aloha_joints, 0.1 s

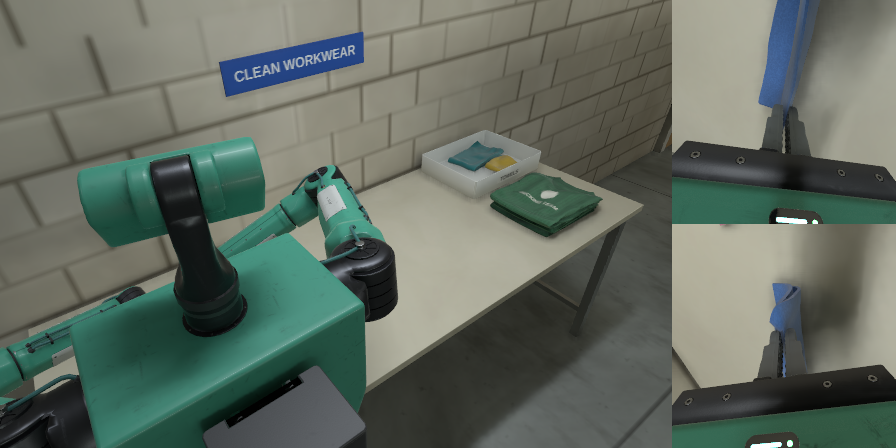R joints 83 27 -115 99 -123 60 -4, 597 -95 103, 31 2 -95, -95 0 -31, 5. L joints 66 28 -93 98 49 -75 -13, 593 87 99, 30 1 -95, -95 -1 -30, 4. Torso joints 766. Base. Camera -358 76 1025, 69 -44 -58, -57 -82 -5
[1.150, 0.496, -1.621, 1.712, 0.851, -1.313, -0.228, 0.04, 1.441, 0.473, -2.000, 1.731, -2.139, 1.043, -0.070, 0.04, 0.766, 0.000, 0.000, 0.000]

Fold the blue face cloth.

[1.115, 0.516, -1.664, 1.793, 0.703, -1.305, -0.120, 0.04, 1.416, 0.484, -2.044, 1.813, -2.320, 1.051, 0.085, 0.04, 0.762, 0.000, 0.000, 0.000]
